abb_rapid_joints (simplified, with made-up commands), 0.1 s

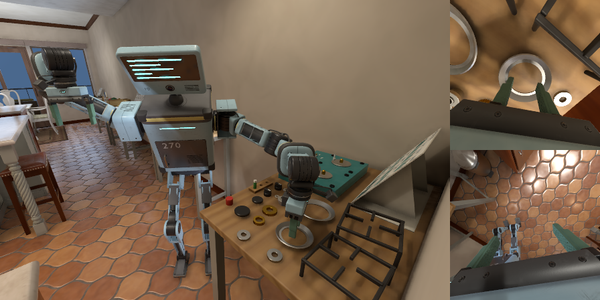R joints 7 123 57 107 -49 107 -134, 374 -325 1196, 0 0 -100, 0 -100 0, 110. L joints 103 40 -60 56 69 -100 -113, 637 419 886, -1 0 -100, 83 -56 0, 46. Torso joints 383. Base. Camera 1129 181 1343, -94 5 -35, 6 100 -2
T_ROB_R: MoveAbsJ [7.5,123.2,57.2,107.4,-49.4,106.5,-134.0], v10, fine, tool0;
T_ROB_R: g_MoveTo 110.0;
T_ROB_L: MoveAbsJ [103.0,40.3,-59.6,55.7,68.9,-99.6,-113.3], v10, fine, tool0;
T_ROB_L: g_MoveTo 46.4;
Set_torso [383.2];
Set_base [0.0,0.0,0.0];

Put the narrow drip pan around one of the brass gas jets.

T_ROB_L: MoveAbsJ [102.7,40.2,-59.6,55.6,68.8,-99.3,-113.3], v30, fine, tool0;
Set_base [0.1,0.1,0.0];
